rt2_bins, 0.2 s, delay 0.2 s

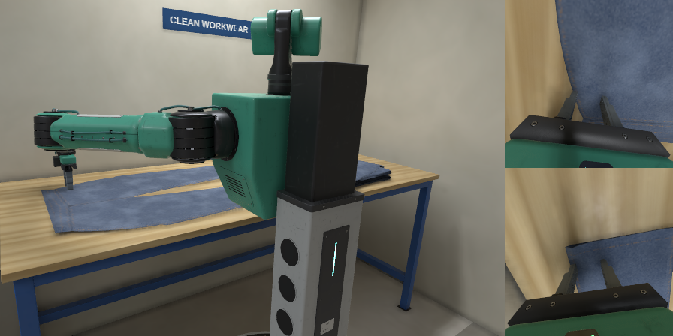R 795 -455 815, 0 0 -100, -100 -1 0, 45. L 755 446 816, 0 1 -100, -100 -1 0, 45. Base. Camera -679 604 1248, 79 -55 -25, -56 -83 5

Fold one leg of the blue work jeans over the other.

0 128 128 127 128 128 128 150 128 128 127 128 128 128 151 128 128 128
